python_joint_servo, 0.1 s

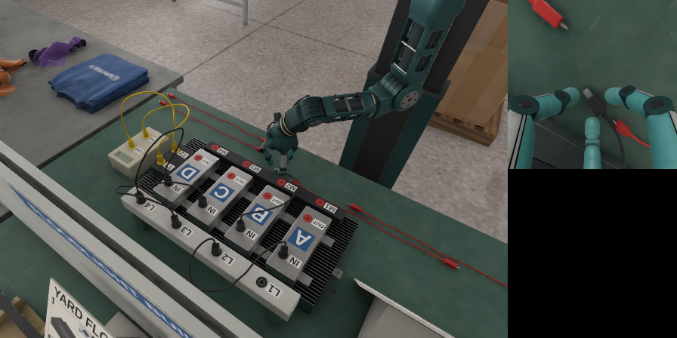R joints 36 -9 103 -29 -66 -132, 291 -215 37, -1 0 -100, -19 98 0, 36, tips 0 -26 153, 22 13 152, -24 14 153. Torso joints 811. Base. Camera 911 99 769, -56 -37 -74, -57 82 3
arm.servo_j([0.634, -0.149, 1.797, -0.500, -1.153, -2.309])
arm.gripper.move(0.036)
arm.move_thumb(0.000, -0.026, 0.153)
arm.move_index(0.022, 0.013, 0.152)
arm.move_middle(-0.024, 0.014, 0.153)
torso.move(0.811)
base.move(0.000, 0.000, 0.000)

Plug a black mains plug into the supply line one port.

arm.servo_j([0.635, -0.148, 1.830, -0.491, -1.186, -2.329])
arm.move_middle(-0.023, 0.014, 0.152)
